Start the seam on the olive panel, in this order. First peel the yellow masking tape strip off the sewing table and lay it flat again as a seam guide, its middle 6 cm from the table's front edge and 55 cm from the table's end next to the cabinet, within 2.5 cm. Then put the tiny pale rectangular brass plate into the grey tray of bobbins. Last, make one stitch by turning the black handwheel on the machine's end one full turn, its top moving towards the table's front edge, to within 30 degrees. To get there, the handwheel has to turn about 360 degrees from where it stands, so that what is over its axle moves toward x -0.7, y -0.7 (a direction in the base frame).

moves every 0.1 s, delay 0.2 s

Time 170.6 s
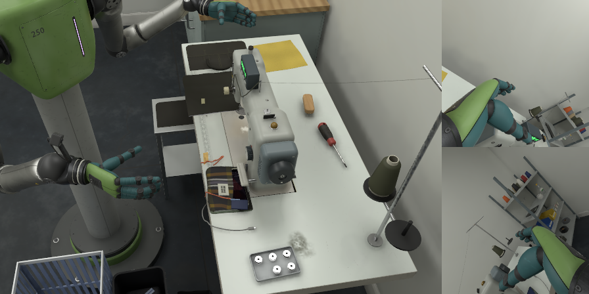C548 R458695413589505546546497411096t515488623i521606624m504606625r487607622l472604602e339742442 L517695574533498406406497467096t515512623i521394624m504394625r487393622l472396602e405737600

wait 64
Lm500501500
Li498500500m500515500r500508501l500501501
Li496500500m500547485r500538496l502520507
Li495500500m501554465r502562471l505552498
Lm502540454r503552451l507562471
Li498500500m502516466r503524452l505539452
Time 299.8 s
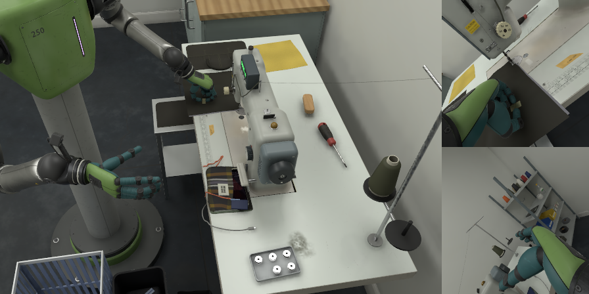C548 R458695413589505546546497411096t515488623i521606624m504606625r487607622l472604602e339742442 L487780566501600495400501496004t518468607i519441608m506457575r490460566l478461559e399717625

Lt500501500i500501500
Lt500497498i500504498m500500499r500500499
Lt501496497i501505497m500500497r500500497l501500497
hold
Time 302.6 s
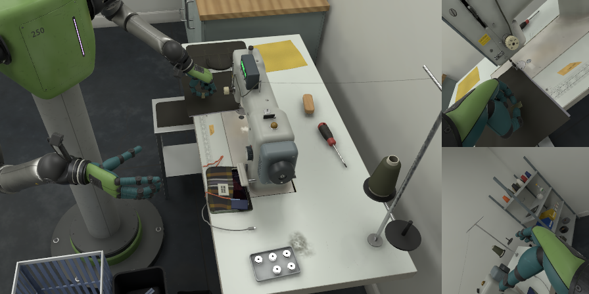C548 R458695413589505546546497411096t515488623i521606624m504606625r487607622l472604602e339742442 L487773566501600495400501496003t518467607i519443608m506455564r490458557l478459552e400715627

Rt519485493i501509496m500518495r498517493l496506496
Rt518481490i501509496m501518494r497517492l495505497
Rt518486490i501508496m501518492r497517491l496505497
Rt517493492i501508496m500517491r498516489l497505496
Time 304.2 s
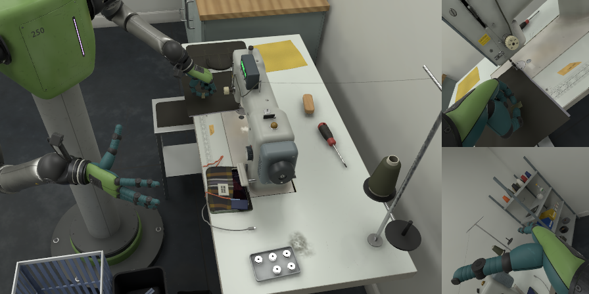C548 R458695413589505546546497411096t591475587i523620617m504653602r482645597l463619591e339742442 L487773566501600495400501496003t518467607i519443608m506455564r490458557l478459552e400715627

Rt511503486l499504495
Rt510505485l498504495
Rt509503483l498504495
Rt508502482l498504495
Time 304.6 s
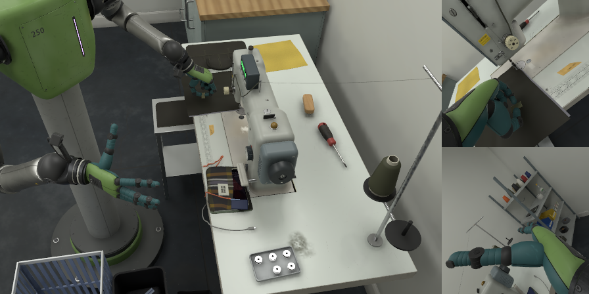C548 R458695413589505546546497411096t606487575i523620617m504653602r482645597l463621589e339742442 L487773566501600495400501496003t518467607i519443608m506455564r490458557l478459552e400715627

Rt507505485
Rt506506483
Rt505506482
Rt504506483
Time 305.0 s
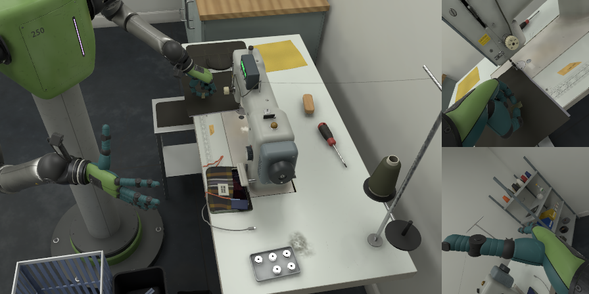C548 R458695413589505546546497412096t617493554i523620617m504653602r482645597l461625583e339742442 L487773566501600495400501496003t518467607i519443608m506455564r490458557l478459552e400715627

Rt503505488
hold
Rt500500496
Rl501500501
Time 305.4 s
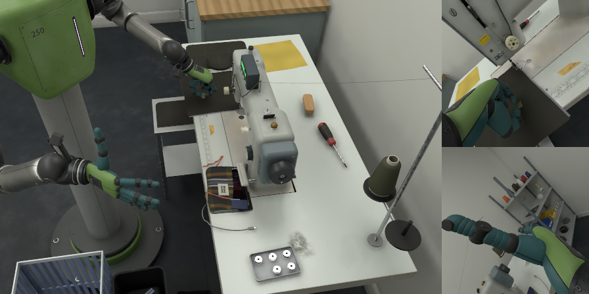C548 R458695413589505546546497412096t622501535i523620617m504653602r482645597l461625583e339742442 L487773566501600495400501496003t518467607i519443608m506455564r490458557l478459552e400715627

hold
Rl501499501
Rl500499501
hold
hold
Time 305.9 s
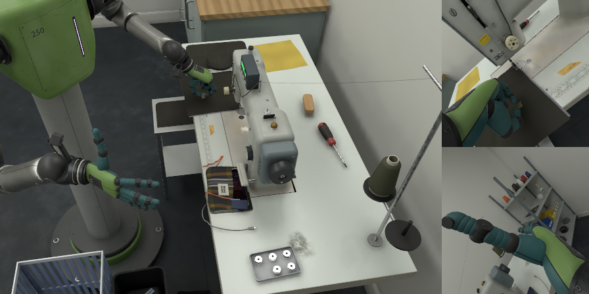C548 R458695413589505546546497411096t622501531i523620617m504653602r482645597l462624584e339742442 L487773566501600495400501496003t518467607i519443608m506455564r490458557l478459552e400715627

hold
hold
hold
hold
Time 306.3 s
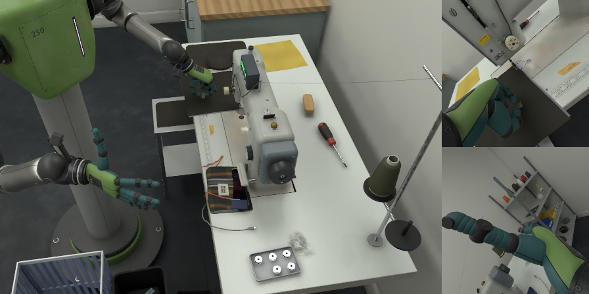C548 R458695413589505546546497411096t622501531i523620617m504653602r482645597l462624585e339742442 L487773566501600495400501496003t518467607i519443608m506455564r490458557l478459552e400715627

hold
hold
hold
hold
